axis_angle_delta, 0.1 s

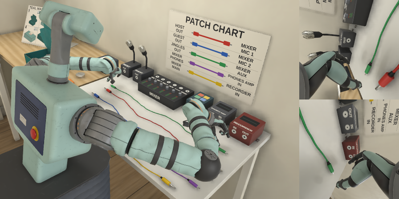R 599 -368 845, 5 -59 -81, 100 1 5, 41, tips 13 2 104, 13 74 105, 5 37 63. L 586 366 845, 2 58 -81, -100 -3 -5, 41, tips 13 -3 105, 13 -76 105, 5 -37 63. Base. Camera -219 -752 1554, 60 60 -53, 72 -69 3

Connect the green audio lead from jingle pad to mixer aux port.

right position: -0.1 0.0 -1.4; rotation: -0.11 -0.68 0.72 0.2; gripper: 2.5; thumb: 0.0 1.2 0.0; index: 0.0 -1.2 0.0; middle: 0.0 0.0 0.0
left position: -0.2 -0.1 -1.4; rotation: -0.15 -0.55 -0.82 0.2; gripper: 2.4; thumb: 0.0 -1.3 0.0; index: 0.0 1.3 0.0; middle: 0.0 0.0 0.0
base: 0.0 0.0 0.0
